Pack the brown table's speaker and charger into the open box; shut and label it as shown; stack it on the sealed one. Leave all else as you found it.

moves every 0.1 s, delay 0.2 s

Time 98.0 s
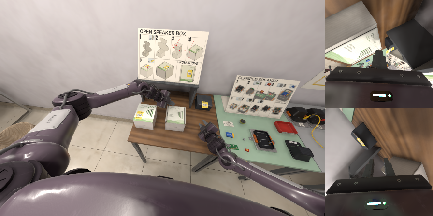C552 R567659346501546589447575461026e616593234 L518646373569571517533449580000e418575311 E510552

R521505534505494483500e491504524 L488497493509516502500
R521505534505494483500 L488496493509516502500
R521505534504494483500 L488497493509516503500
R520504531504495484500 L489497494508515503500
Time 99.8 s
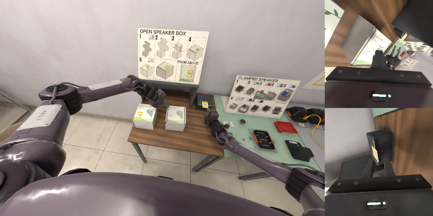C552 R583664373505534594491594467026e608597251 L510644369568573505564438545000e414567311 E510552

R500504517 L487497493509516503500e502486505
R500502516 L488497493509516503500
R500500513 L488497494509516503500
R500499511 L487497493509517502500
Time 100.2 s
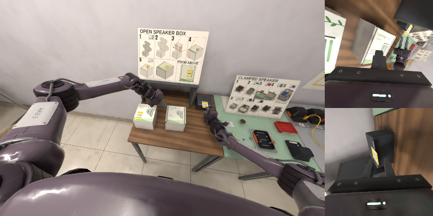C552 R584666379504534594492594466026e604598255 L505643366566575499574436522000e413562312 E510552

R500498510 L488497493508515502500
R501498506 L493498496505509502500
hold
hold
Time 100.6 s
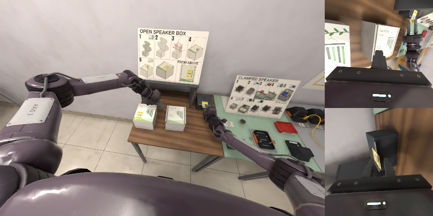C552 R584666384504534594491594466026e601599259 L499642364562578494578438495000e412557312 E510552

R500499498500500500474 L500500498500500500500
hold
hold
hold
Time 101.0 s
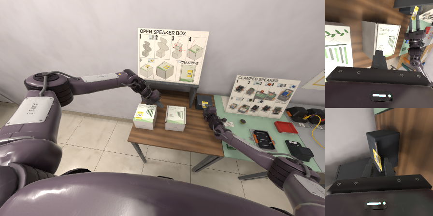C552 R584666385504534594491594466026e600599259 L499642364561579493578439491000e412557312 E510552

hold
hold
hold
L500499499
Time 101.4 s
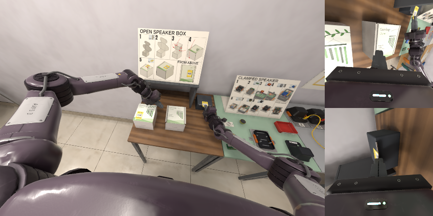C552 R584666385504534594491594467000e601599259 L499642364561579493578438491000e412557312 E510552

hold
hold
hold
hold
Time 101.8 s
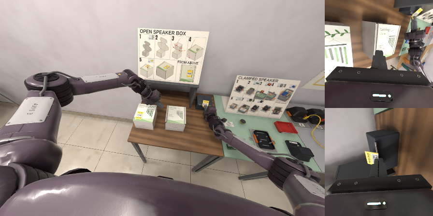C552 R584666385504534594491594466000e600599259 L499642364561579493578439491000e412557312 E510552

L499499498
hold
hold
hold
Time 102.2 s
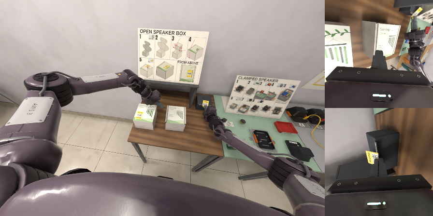C552 R584666385504534594491594466000e600599259 L499642364561579493578439491000e412557312 E510552

R499494496
R499489493
R498485489
R495481484
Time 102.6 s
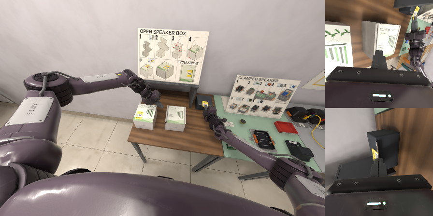C552 R584665384504534594491594466000e601599259 L499642364561579493578438491000e412557312 E510552

R485474485503498499500
R473471486505496498500e509494496
R463470487507495498500e505496498
R457468488509494498500
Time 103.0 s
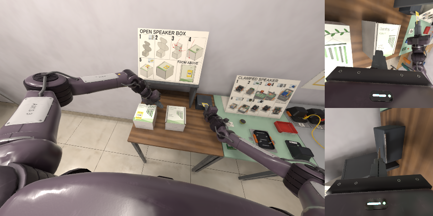C552 R579656379502532595493595468000e607595254 L499642364561579493578439491000e412557312 E510552

R455471486508494498500
R455474484506495499500 L500499498
R455482483502497499500
R454493481498500499500
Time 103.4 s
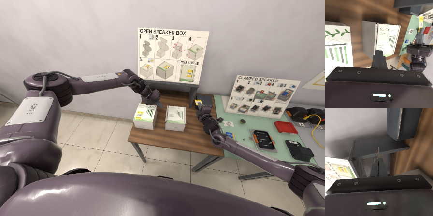C552 R561643373495522598498598478000e609594252 L499642364561579493578438491000e412557312 E510552

R454505480493502500500e482513509
R454513478489504500500e478515511
R454517478487506500500e472518512
R457518478487506500500
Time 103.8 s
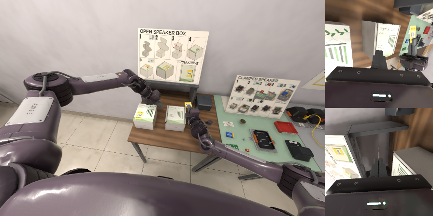C552 R541642365496528596499596472000e604599254 L499642364561579493578439491000e412557313 E510552

R474510485492504500500
hold
R501500499
hold
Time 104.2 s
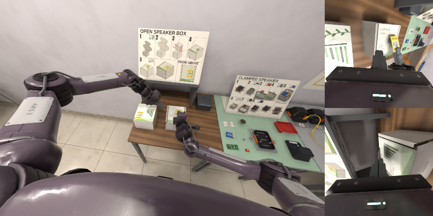C552 R527648357502542591496591458000e594606258 L499642364561579493578438491000e413557312 E510552

R501500499 L502499499
R500505498 L510502499
R501511498 L521505500
R502513498500499500500 L535509500
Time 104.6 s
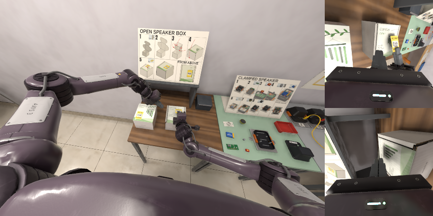C552 R527648358502542591496591458000e593606258 L500642364561579493578438491000e412557313 E510552

R502512498 L545511501501501500500
R502508498 L549513501
L547513501
L536517499500500500500
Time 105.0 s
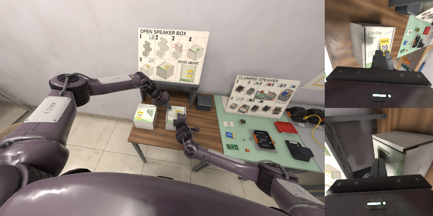C552 R527654357502542591497591458000e593607257 L516647365561579493578438490000e424560316 E510552

L523519499
L510517498
L502511498
L499506499
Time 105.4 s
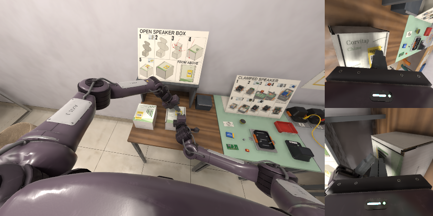C552 R527654357501542591496591458000e592607257 L530655365561579492578438490000e439566318 E510552

hold
hold
R499499499500500500510
hold
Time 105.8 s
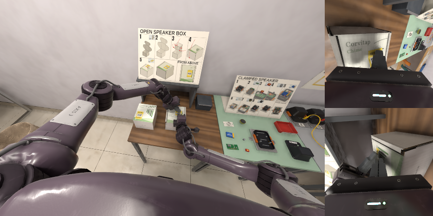C552 R527654357502542591496591458000e592607257 L530656365561579492578438490000e442568318 E510552

hold
hold
R500499499
hold
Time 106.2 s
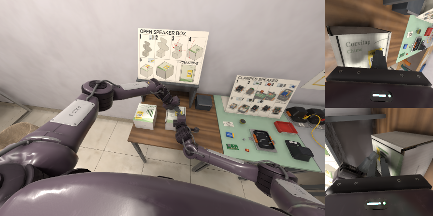C552 R527654357501542591496591458010e592607257 L530656365561579492578438490000e442568318 E510552

hold
R500498499
hold
hold
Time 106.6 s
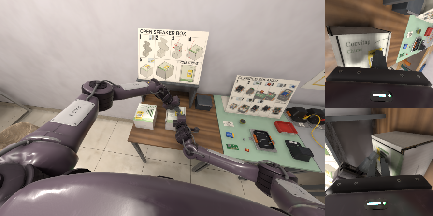C552 R527654357502542591496591458010e592607257 L530656365561579492578438490000e442568318 E510552

R500498499 L499501499
R500497494 L499499499
R500497487 L499497498
R502496480500499500500 L499495494
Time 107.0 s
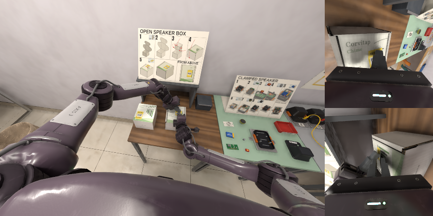C552 R527653357502542591496591458010e592607257 L530656365561579492578438490000e442568318 E510552

R505491477500497499500 L498494488
R517483482498493497500 L497497486
R529475490497488496500 L498501487
R537471496496484495500 L500504492
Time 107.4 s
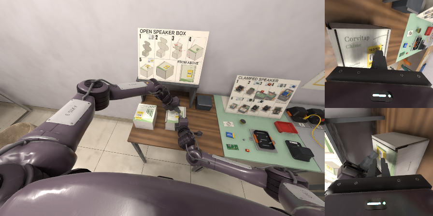C552 R529650348499543590499590457010e597606253 L530655362561579493578438490000e439567317 E510552

R540470497496483494500e548446479 L500505496
R540471496496483494500 L500501499
R539470496495482494500 L499497498
R539470495495482493500 L498495493
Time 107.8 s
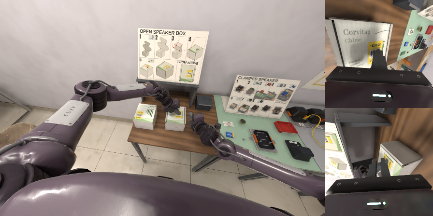C552 R545638347482548586517587454010e617587244 L529656360561579493578438490000e436568317 E510552

R539470495495483493500 L497495489
R539470495495483494500 L497498487
R539470495495483494500 L497502487
R535475497495483494500 L498504492
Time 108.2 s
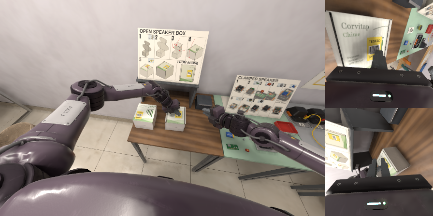C552 R562625345466556576537582456010e627567234 L529655357561579493578439490000e433567317 E510552

R526481499495483494500 L499503497
R513491503495483495500 L497496499e501495501
R499502507494483496500 L494488500
R483514510494483497500 L482482505
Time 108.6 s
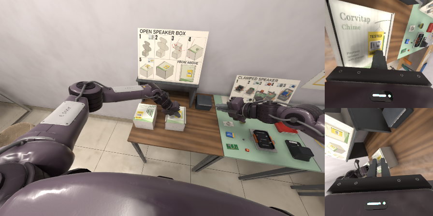C552 R575616344454565561555574462010e629558230 L529656355561579493578439490000e431568317 E510552

R472523512494483497500 L468480509
R467526513494483497500 L457480512
R466527514494483497500 L452482514
R467528514494483497500 L451483514
